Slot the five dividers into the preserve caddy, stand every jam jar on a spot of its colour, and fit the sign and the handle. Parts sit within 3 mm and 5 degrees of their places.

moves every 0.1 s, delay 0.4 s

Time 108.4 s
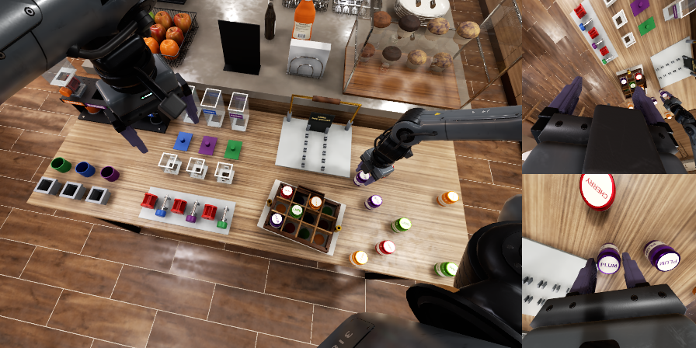C566 R592704338500600500539500408039e629577307 L456597314500600500580500561094e440523240

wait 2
R500491500
R500480500
R499473500
R496470499
R488472496
R478477493
R467484488
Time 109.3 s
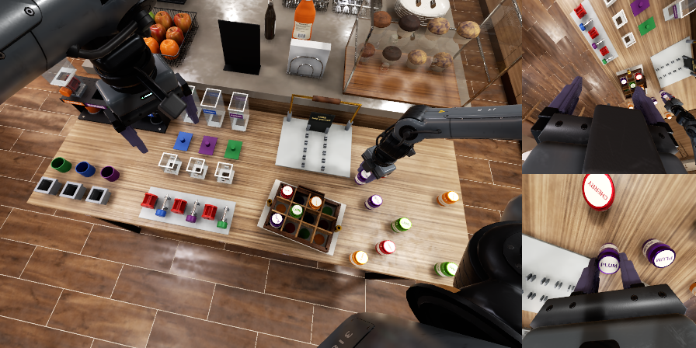C566 R592699338500600500539500408038e631575305 L456597314500600500580500561094e440523240

R459488485
R455491484
R454493484
R454494483e476510525
R453495484
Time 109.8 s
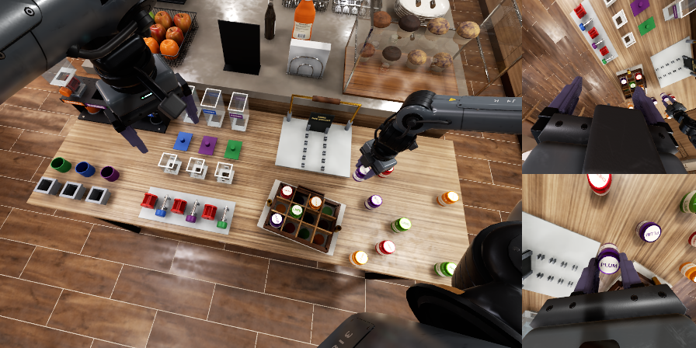C566 R582686335500600500539500408038e633572303 L456597314500600500580500561094e440523240

R453494485500499500500
R455496483
R457499484
R461502486
R472510490
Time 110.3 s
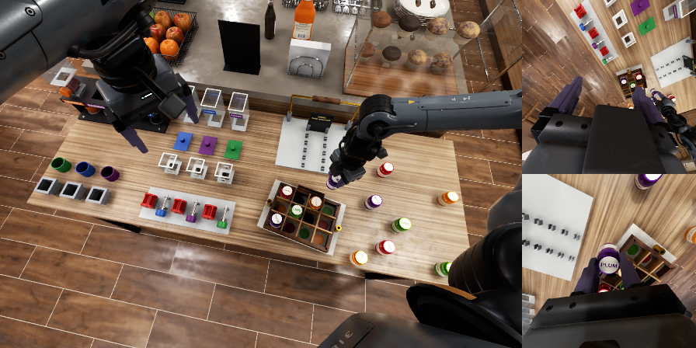C566 R556682326500600501539500408038e621578315 L456597314500600500580500561094e440523240

R485516494
R494516497
R499514500
R500508501
hold
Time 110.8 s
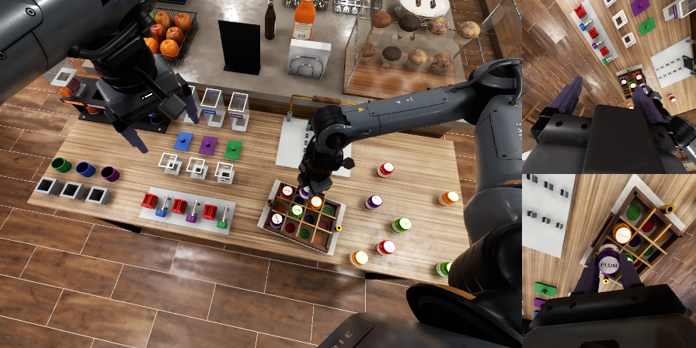C566 R537678314501600500539500408038e604581323 L459592312500600500580500560094e442518238

hold
hold
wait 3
R500503500e498499501
R500508500e497501501
R500515500e496506500
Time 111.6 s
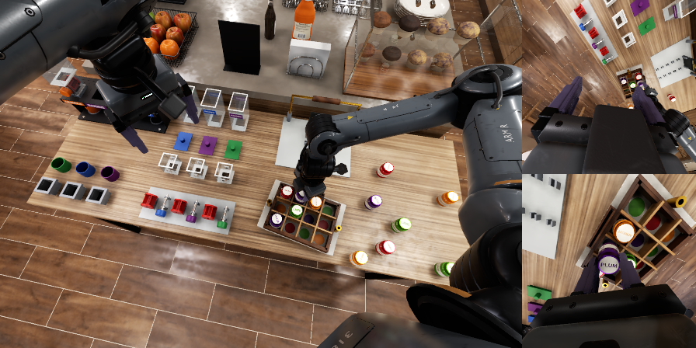C566 R533689317500600500540500408038e599588327 L456597314500600500580500561094e440523240

R500521499e495509500
R500521499e495508500
R500517500
R500509500
hold
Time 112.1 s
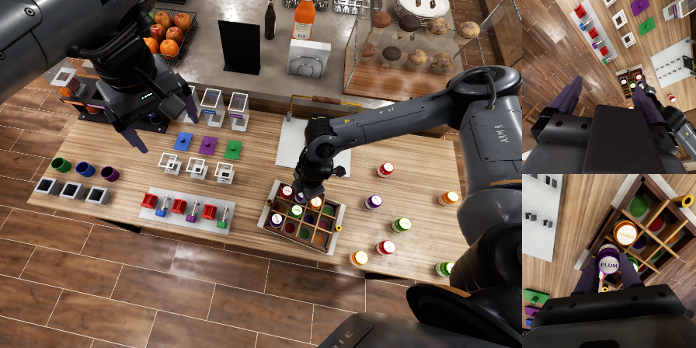C566 R533692317500600500540500408038e598589327 L456597314500600500580500561094e440523240

hold
R500501500500500500511
hold
hold
hold
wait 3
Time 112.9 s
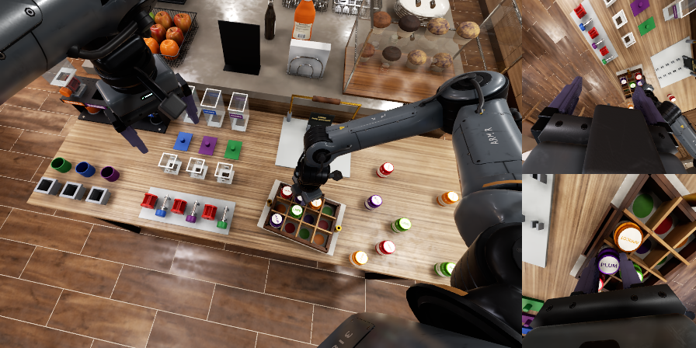C566 R533700317501600500540500408038e596592327 L456597314500600500580500561094e440523240

hold
R500490500
R500480500
R504474502
R510474504
R521479508
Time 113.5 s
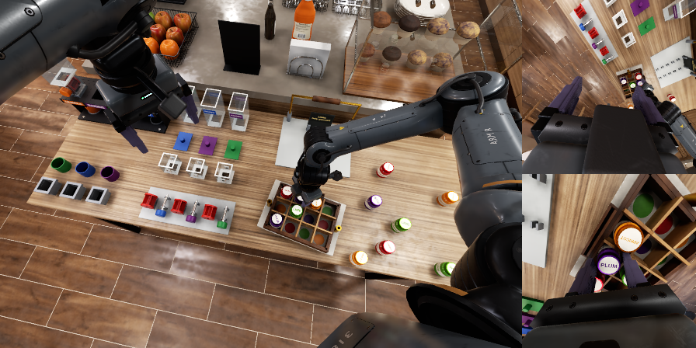C566 R533700317501600500540500408049e596593327 L456597314500600500580500561094e440523240

R532487511
R542495514
R546500516
R547503517
R547504517
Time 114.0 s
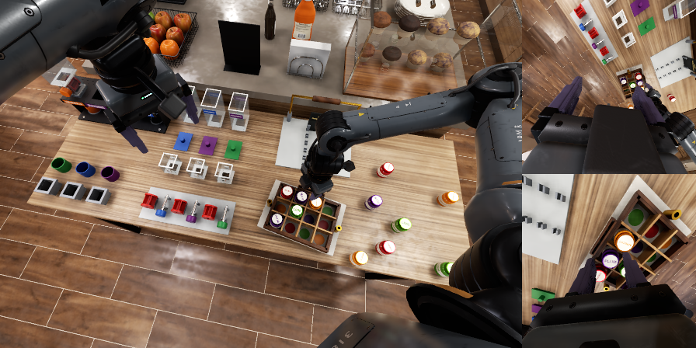C566 R540687319500600500540500408049e604586325 L456597314500600500580500561094e440523240

R547504517
R547504517
R547504516
R547503517500501501500
R548504517
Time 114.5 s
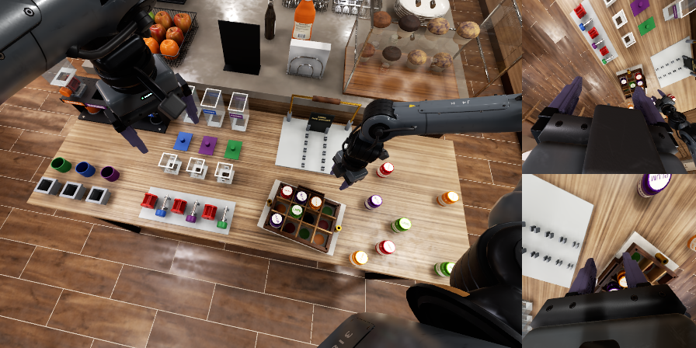C566 R566687329500600500540500408049e623578313 L456597314500600500580500561094e440523240

R548504517
R547504516e509497487 Le500500500
R545506516
R540510515
R535514512
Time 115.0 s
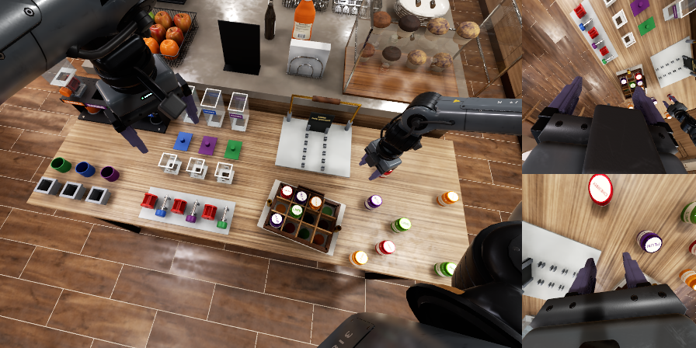C566 R592690338499600500539500408049e634572302 L456597314500600500580500561094e440523240

R521514507
R508513503
R502508501
R500502500
hold
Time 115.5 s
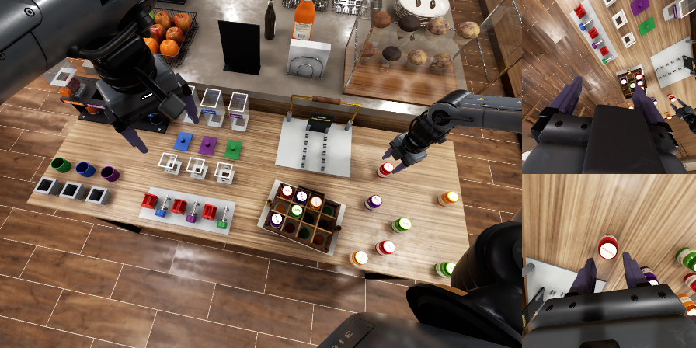C566 R618690342499600500538500408049e639567294 L459592312500600500580500560094e442518238

hold
hold
R500506500
R500513500
R499514500
R500511500
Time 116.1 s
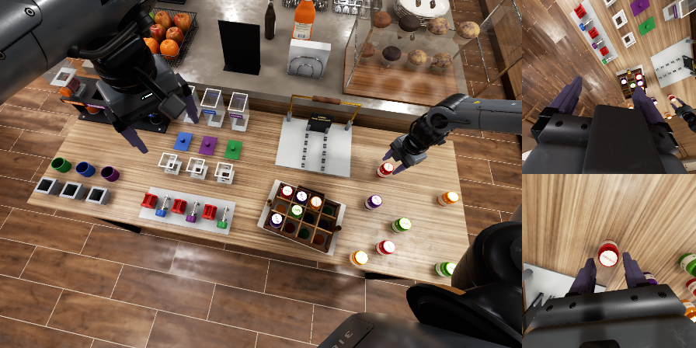C566 R618693342499600500538500408049e637568296 L459592312500600500580500560094e442518238

R500507500
hold
hold
hold
R500500500500500500460
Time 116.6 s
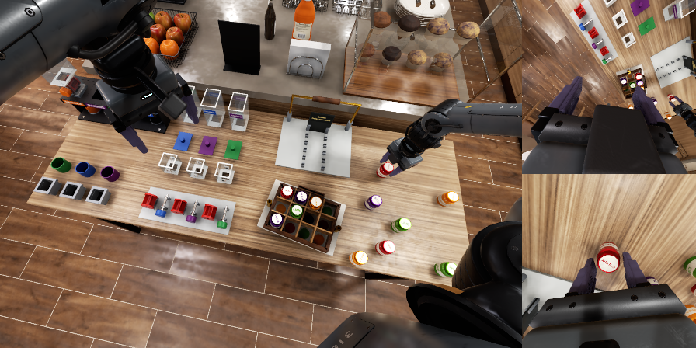C566 R618698342499600500538500408049e635570299 L459592312500600500580500560094e442518238

R500500500500500500460
R500500500500500500460
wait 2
R500500500500500500490
R500500500500500500490
R500500500500500500490
hold
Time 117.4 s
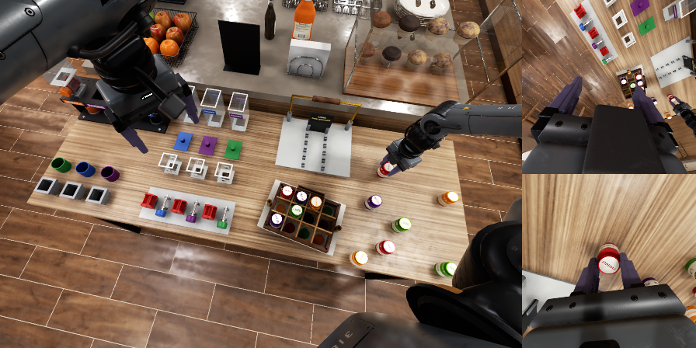C566 R618699342499600500538500408038e635570299 L459592312500600500580500560094e442518238

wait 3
R500489500
R500478500
R498469499
R491466495500500500500
R479471488
R467479481
R460487477
R457493476e499504503
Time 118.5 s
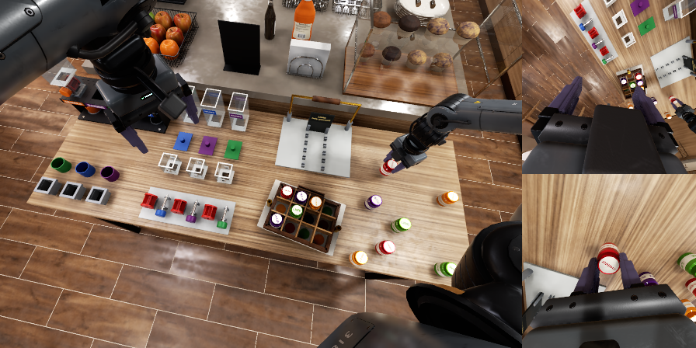C566 R618691342500600500538500408038e638567295 L459592311500600500580500560094e442518238

R456496475e496507507
R455497474e493507511
R456497474
R456497474
R456497475
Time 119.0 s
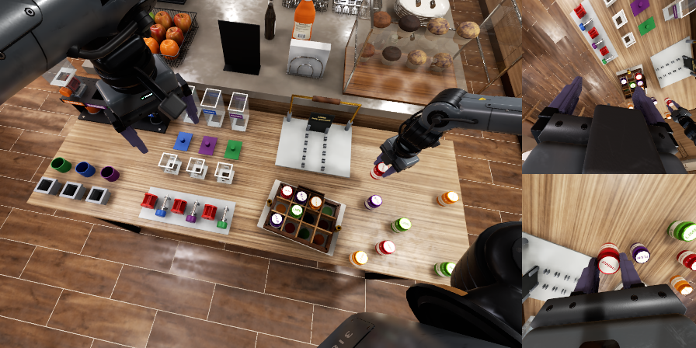C566 R597685335500600500539500408038e638569295 L456597314500600500580500561094e440523240

R455496475
R455496474
R456497474
R456497475e463515531
R456496475
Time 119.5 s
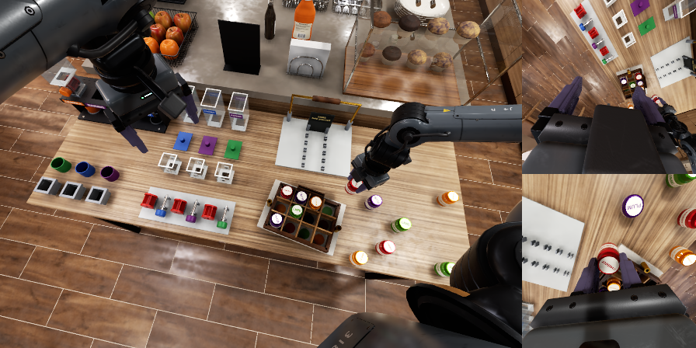C566 R572683321500600500539500408038e632573304 L456597314500600500580500561094e440523240

R456496475
R456498473499499500500
R456500475
R459503477e440509520
R471511483e451505512
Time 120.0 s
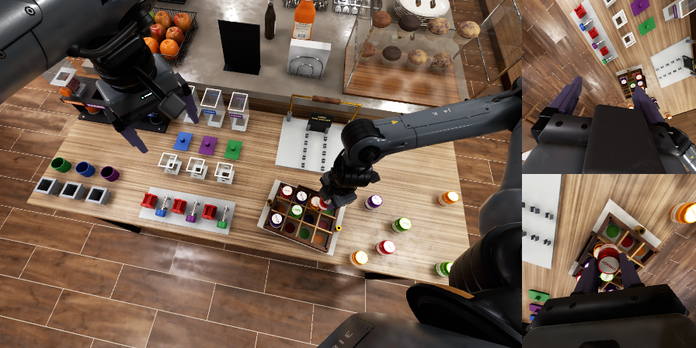C566 R547681307500600500539501408038e613582320 L456597314500600500580500561094e440523240

R483516490
R493517495
R498515499
R500508501
R500502500
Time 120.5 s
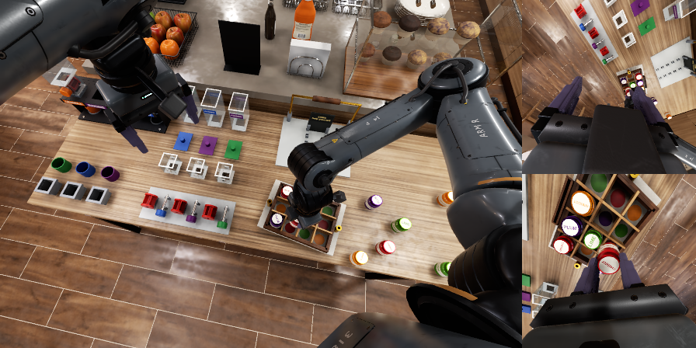C566 R525683294500600500540500408038e583590332 L456597314500600500580500561094e440523240

hold
hold
hold
hold
hold
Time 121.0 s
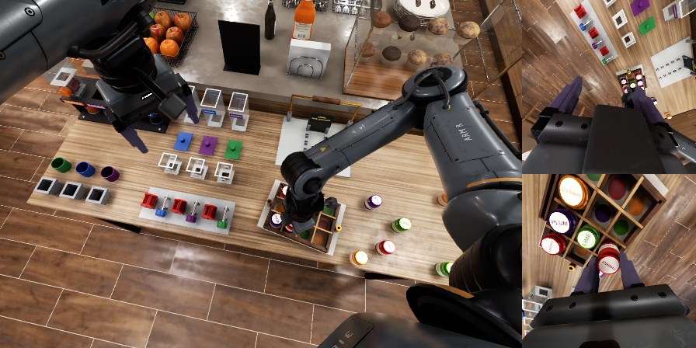C566 R523689292500600500540500408038e581593331 L456597314500600500580500561094e440523240

R501503500
R501508500
R500516500
R499521500
R500521499
R501517500
R500509501
R500502500
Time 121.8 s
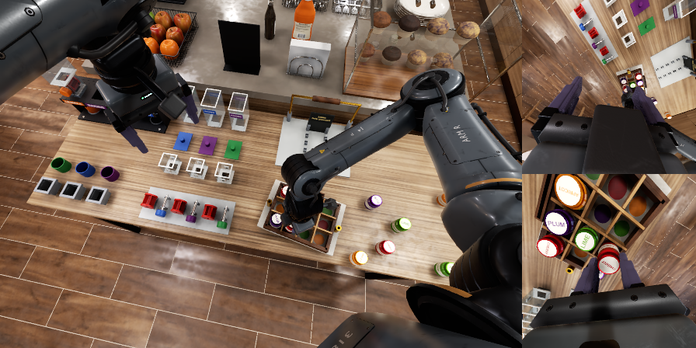C566 R524692292500600500540500408038e580595330 L456597314500600500580500561094e440523240

hold
hold
R500500500
hold
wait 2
R500500500500500500511
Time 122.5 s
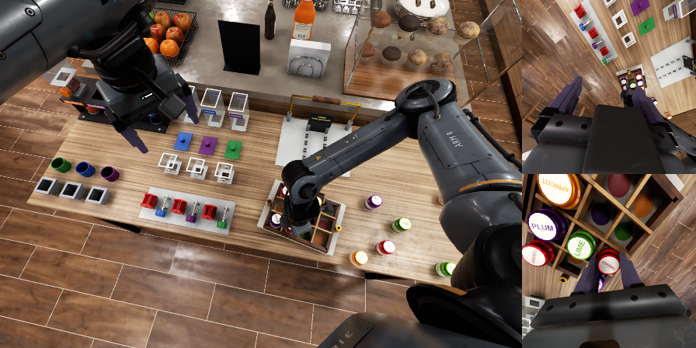C566 R524700292500600499540500408038e580599329 L456597314500600500580500561094e440523240

hold
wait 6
R500493500
R500487500
R500486501
R500489500
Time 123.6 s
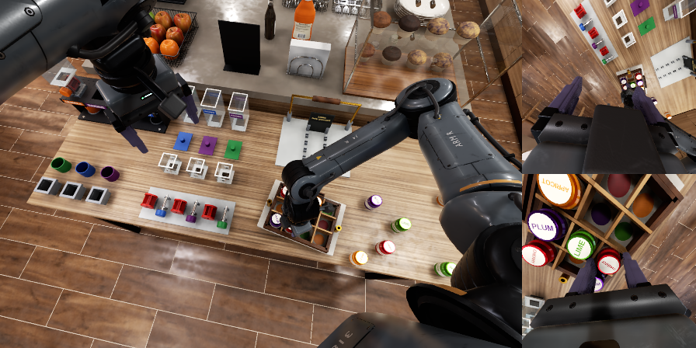C566 R524700292500600500540500408049e580599329 L456597314500600500580500561094e440523240

hold
R500499500
R500500500
hold
B500500499
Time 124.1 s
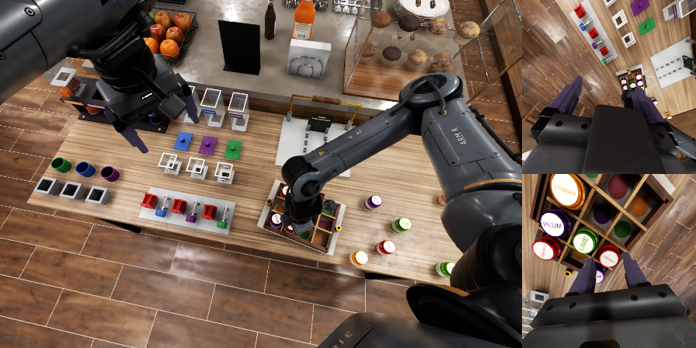C566 R524694292500600500540500408049e581597330 L456597314500600500580500561094e440523240

B497503490
B493507474
B489512458
B486515446
B483516439
B482515438
B484514444
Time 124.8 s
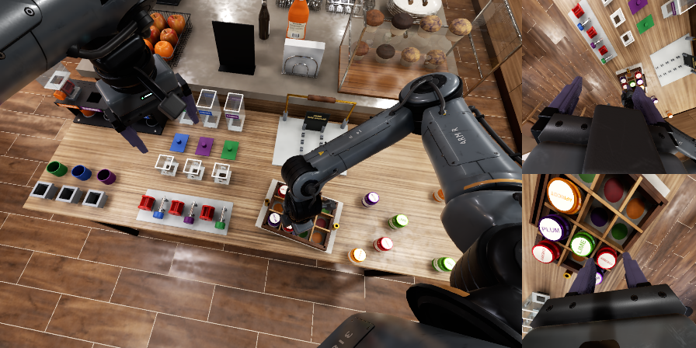C566 R527689289500600500538500407049e585592325 L460592312500600500581500559094e442518239

B488511456
B492507471
B497503488
hold
hold
